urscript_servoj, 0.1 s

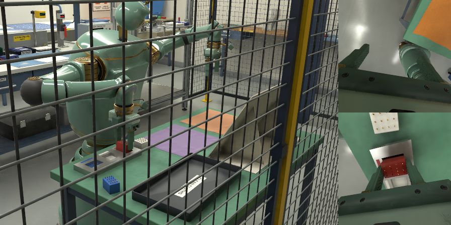R joints 107 86 -90 134 125 -109 3, 385 -354 45, -1 1 -100, 98 -18 -1, 49. L joints 163 80 -126 119 154 -129 85, 415 392 176, 0 0 -100, 0 -100 0, 110. Torso joints 178. Base. Camera 1129 -1452 615, -43 84 -32, 88 47 3
servoj([1.8598, 1.5023, -1.5778, 2.3418, 2.1879, -1.8976, 0.0588]) # right
rq_move(142) # right
servoj([2.8422, 1.3910, -2.1931, 2.0843, 2.6959, -2.2586, 1.4911]) # left
rq_move(0) # left
set_torso([0.178])
set_base([0.000, 0.000, 0.0000])

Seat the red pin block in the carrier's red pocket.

servoj([1.8633, 1.5323, -1.5631, 2.3310, 2.2123, -1.8643, 0.0012]) # right
rq_move(167) # right
